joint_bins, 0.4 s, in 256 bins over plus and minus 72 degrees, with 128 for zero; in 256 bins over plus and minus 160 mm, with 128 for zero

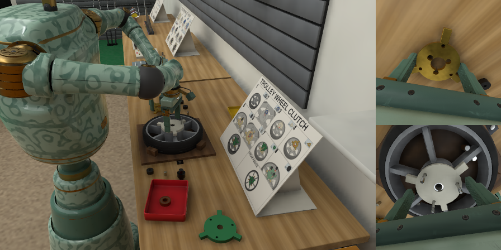R joints 86 -11 -105 77 -122 89 78, 377 122 74, 0 0 -100, -26 -97 0, 101. L joints 74 84 -111 122 80 -66 20, 285 395 7, 1 0 -100, 71 71 0, 81. Torso joints 387. Base. Camera 504 -908 679, -6 86 -51, 100 6 -1

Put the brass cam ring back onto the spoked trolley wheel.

136 139 133 142 130 134 139 234 140 128 141 145 151 98 146 165 128 128 128 128
